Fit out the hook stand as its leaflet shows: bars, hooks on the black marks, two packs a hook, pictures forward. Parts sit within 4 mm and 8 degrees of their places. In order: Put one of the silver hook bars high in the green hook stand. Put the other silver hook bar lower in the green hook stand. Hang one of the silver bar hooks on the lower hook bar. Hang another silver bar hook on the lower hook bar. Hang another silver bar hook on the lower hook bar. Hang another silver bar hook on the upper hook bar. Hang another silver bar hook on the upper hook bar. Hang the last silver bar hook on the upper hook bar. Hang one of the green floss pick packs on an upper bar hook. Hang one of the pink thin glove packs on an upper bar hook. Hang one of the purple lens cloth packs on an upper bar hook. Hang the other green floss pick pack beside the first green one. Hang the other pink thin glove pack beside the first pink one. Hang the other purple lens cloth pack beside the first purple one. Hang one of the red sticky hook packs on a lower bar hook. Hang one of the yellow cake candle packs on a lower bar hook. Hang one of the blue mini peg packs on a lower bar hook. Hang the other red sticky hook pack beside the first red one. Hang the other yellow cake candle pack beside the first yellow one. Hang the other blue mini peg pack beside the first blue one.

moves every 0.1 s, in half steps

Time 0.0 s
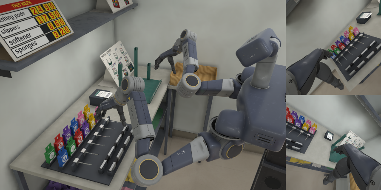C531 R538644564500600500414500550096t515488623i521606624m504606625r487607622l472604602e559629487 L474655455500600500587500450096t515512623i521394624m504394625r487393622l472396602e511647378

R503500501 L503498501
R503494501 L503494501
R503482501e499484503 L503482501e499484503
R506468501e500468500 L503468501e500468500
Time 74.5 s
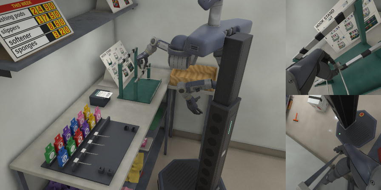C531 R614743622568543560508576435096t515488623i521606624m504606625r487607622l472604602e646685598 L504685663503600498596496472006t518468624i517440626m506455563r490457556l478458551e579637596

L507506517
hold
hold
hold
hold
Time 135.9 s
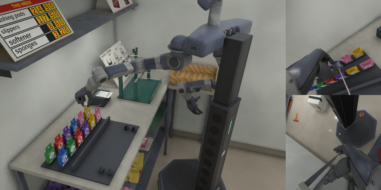C531 R614742622568543559508576436096t515488623i521606624m504606625r487607622l472604602e646685598 L425686531501600500597499478006t517469624i516441626m507455562r490457556l478459551e501643576

B499502470
B499504456
Lt501480493 B498505444
B497505436
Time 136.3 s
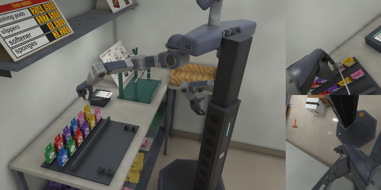C531 R622742618575543550500576435096t515488623i521606624m504606625r487607622l472604602e651685590 L423686553501600500594499465006t517469624i516441626m507455562r490457556l478459551e504643588

B498505433
B498505433
B498505437
B498504445
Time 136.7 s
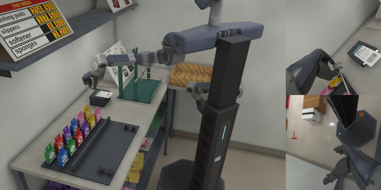C531 R633742611584543534487576436096t515488623i521606624m504606625r487607622l472604602e656685577 L425686587501600500585499447006t517469624i516441626m507455562r490457556l478459551e512643605

B498503456
B499502469
Lt500480493 B500501485
hold
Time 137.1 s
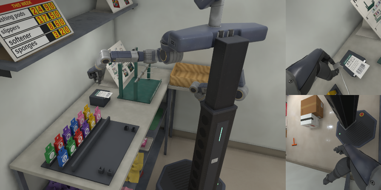C531 R639742606587543525480576438096t515488623i521606624m504606625r487607622l472604602e658685571 L429685603501600500579499439006t517469624i516441626m507455562r490457556l478459551e517643612

hold
hold
hold
hold
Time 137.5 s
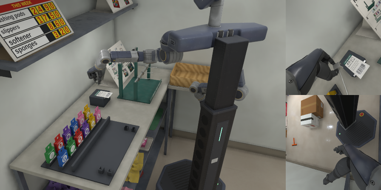C531 R638742606587543526480576438096t515488623i521606624m504606625r487607622l472604602e658685571 L429686603501600500579499439006t516469624i516441626m507455562r490457556l478459551e517643612

L511486507
L520472515500498500500
L532454523
L543442529500496500500
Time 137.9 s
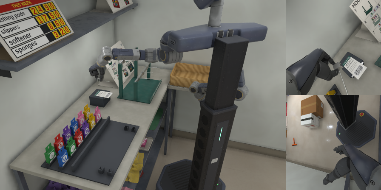C531 R638742606587543526481576438096t515488623i521606624m504606625r487607622l472604602e658685571 L433680606501600500580499440006t516469624i516441626m507455562r490457556l478459551e521642614

L548432536500494500500e547470526
L550424541500494500500
L551422546499492498500
L549426550499492498500
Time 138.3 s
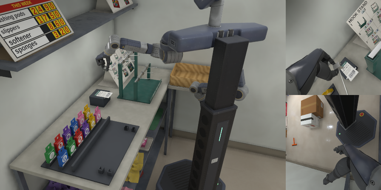C531 R638742606587543526480576438096t515488623i521606624m504606625r487607622l472604602e658685571 L443664616501600500583499444006t516469624i516441626m507455562r490457556l478459551e532635619

L549430556499490498500
L548434561499490498500e551470512
L546442568502490499500e549472509
L544452575502488499500e545482504
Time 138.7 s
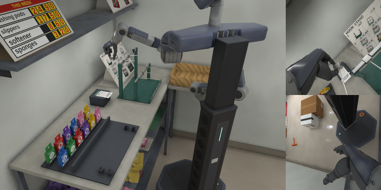C531 R638742606587543526480576438096t515488623i521606624m504606625r487607622l472604602e658685571 L454650630502600500587498451006t516469624i516441626m507455562r490457556l478459551e544629622

L541464583499486498500e538486502
L539476587499486498500
L537488591500488500500
L536498593500488500500
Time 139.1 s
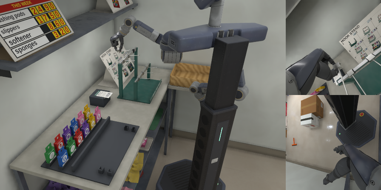C531 R638742606587543526480576438096t515488623i521606624m504606625r487607622l472604602e658685571 L463644650503600499591497460006t516469624i516441626m507455562r490457556l478459551e551628622

L536508593502488499500
L537514591502490499500
L539516590500492500500
L537518589500492500500e494488502
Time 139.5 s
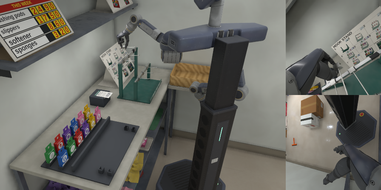C531 R638742606587543526480576438096t515488623i521606624m504606625r487607622l472604602e658685571 L470647668503600499594496466006t516469624i516441626m507455562r490457556l478459551e552628622

L539518587502494499500e490482503
L542520585502496499500
L543518576503496500500
L539516566
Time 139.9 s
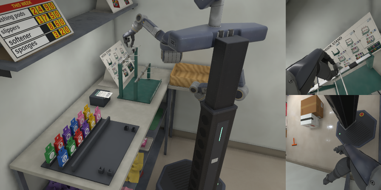C531 R638742607587543526480576438096t515488623i521606624m504606625r487607622l472604602e658685571 L480652690503600498596496471006t516469624i516441626m507455562r490457556l478459551e549624623

L531514547
L523512530
L512504514
hold
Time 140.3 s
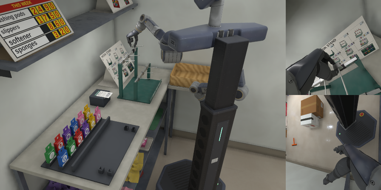C531 R638742607587543526480576438096t515488623i521606624m504606625r487607622l472604602e658685571 L485655698503600499596497471006t516469624i516441626m507455562r490457556l478459551e545622623

L500498497
hold
hold
L500502497498500501500
L500506497498502504500
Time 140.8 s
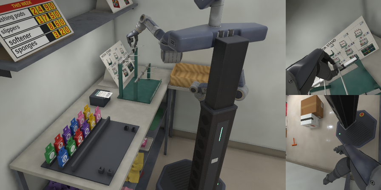C531 R639742606587543526480576438096t515488623i521606624m504606625r487607622l472604602e658685571 L485655698503600499596497471006t516469624i516441626m507455562r490457556l478459551e545622623

L499508498499502506500
L500508497499502506500
L500510497
L500510497
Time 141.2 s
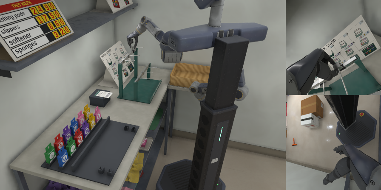C531 R639742606587543526480576438096t515488623i521606624m504606625r487607622l472604602e658685571 L485658698499600498595500470006t516469624i516441626m507455562r490457556l478459551e546625623

L500510497
L500508497
L500508497
L502510496
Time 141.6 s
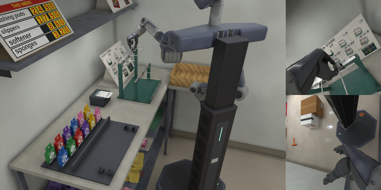C531 R638742606587543526480576438096t515488623i521606624m504606625r487607622l472604602e658685571 L485660698499600498595500470006t516469624i516441626m507455562r490457556l478459551e546626623

L502510496
L500510497
L500508497
L500508497
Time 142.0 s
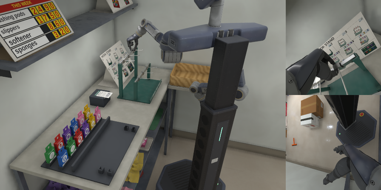C531 R638742607587543526480576438096t515488623i521606624m504606625r487607622l472604602e658685571 L485663698500600498595500470006t516469624i516441626m507455562r490457556l478459551e546627622

L500508497
L500508497
hold
hold
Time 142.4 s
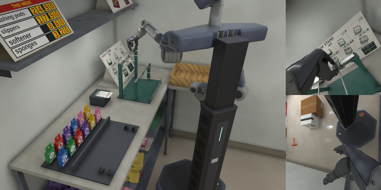C531 R639742606587543526480576438096t515488623i521606624m504606625r487607622l472604602e658685571 L485664698499600498595500470006t516469624i516441626m507455562r490457556l478459551e546628622

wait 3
L499500496
hold
hold
Lt500483494i503518493
Lt500493498i501507498
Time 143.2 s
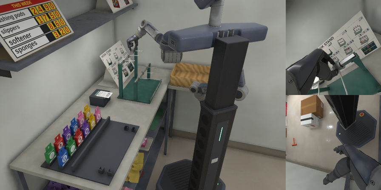C531 R639742606587543526480576438096t515488623i521606624m504606625r487607622l472604602e658685571 L484664698499600498595500470006t515469624i516441626m507455562r490457556l478459551e546628622

Lt500501500i500499500
Lt500502500i500498500
Lt500503500i500497500
Lt500503500i499496500
Lt500507500i499491499m500501504r500501502l500501502
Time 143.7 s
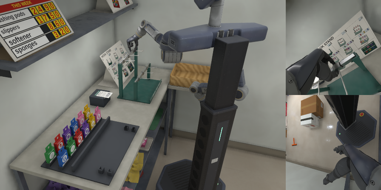C531 R638742607587543526480576438096t515488623i521606624m504606625r487607622l472604602e658685571 L484664698500600498595500470012t515473624i516438626m507455562r490457556l478459551e546629622

Lt500504500r500502506l500502505
Lt500501500m500501508
Li500499500m500500505
Lm500502504r500500502l501500502
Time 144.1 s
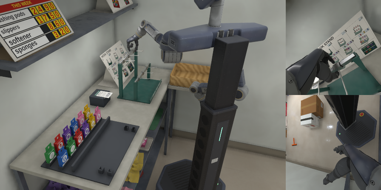C531 R638742606587543526480576438096t515488623i521606624m504606625r487607622l472604602e658685571 L484664698500600498595500470018t515476624i515430625m507456570r490459562l478461556e546629622

L500486497m500501504r500500502
L500470497r500500502l501500502
L497464490r500500502l500500502
L489468478m499499501r500500502e511488501
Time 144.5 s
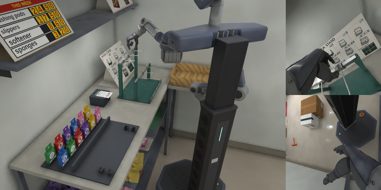C531 R638742607587543526480576438096t515488623i521606624m504606625r487607622l472604602e658685571 L484659698500600498595500470017t515476624i515430625m507457573r490459564l479461558e546627622

L478474458l500500501
L466476440t500498500i500502500
L457476424t500496500i500505500
L453474412t500496500
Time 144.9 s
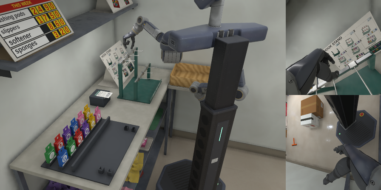C531 R639742607587543526480576438096t515488623i521606624m504606625r487607622l472604602e658685571 L477654686500600499595500470014t516474624i515432625m506457574r490459566l478461559e551628622

L453478406t499496500i500505500
L456482404t500499500i500502500e506508498
L458488402t500496499i500505499e502506499
L459492401t500499500i500502500e494506499
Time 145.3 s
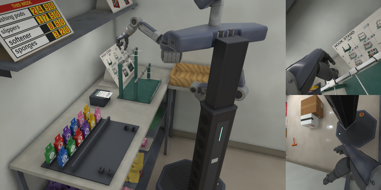C531 R638742606587543526480576438096t515488623i521606624m504606625r487607622l472604602e658685571 L467650665500600499595500470009t515470624i515437625m506457574r490459566l478461559e553631621

L461496400t500496499i500505499e492506499
L461500400t501490498i502511497m500500497r500500498l501500498e487506500
L464504397t499500500i500501500m500500501r500500501l501500500
L467508398t499503501i499496501m500500501l500500501
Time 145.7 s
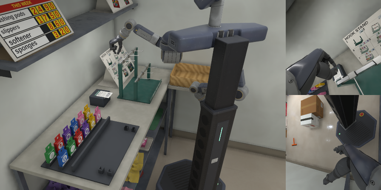C531 R638742606587543526480576438096t515488623i521606624m504606625r487607622l472604602e658685571 L458650642500600499595500470000t516463623i517445624m506457572r490459565l479461558e551633621

L468512399
L471516399t500502501i499496501
L474520400e467506498
L475522398e465502498
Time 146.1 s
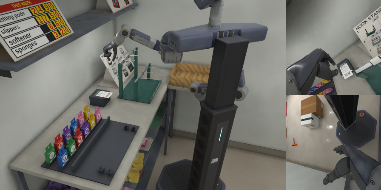C531 R638742606587543526480576438096t515488623i521606624m504606625r487607622l472604602e658685571 L452653623500600499595500470006t515469624i515439625m506456574r490459566l478461560e544635621

L475524398e458506496
L476526400e451510494
L478528399e447510492
L479530400e440510487
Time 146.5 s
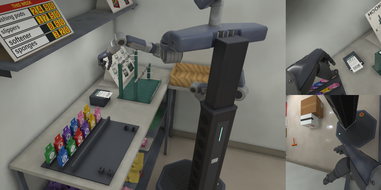C531 R638742606587543526480576438096t515488623i521606624m504606625r487607622l472604602e658685571 L446660598499600499595500470006t515469624i515438626m506456574r490459566l478461560e533636619

L478530401e436510483
L478532401e432510478
L479534400e430512472
L479534400498498501500e429516465
